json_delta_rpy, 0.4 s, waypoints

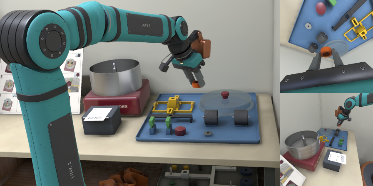R 483 -462 937, 20 -38 -90, 88 47 -1, 35. Camera -726 -94 1369, 93 -12 -34, -17 -98 -11

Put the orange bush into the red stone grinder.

{"arm": {"position": {"x": 121.6, "y": 95.0, "z": 39.1}, "rotation": {"roll": 0.3, "pitch": -0.5, "yaw": 11.9}, "grip": 0.00}}
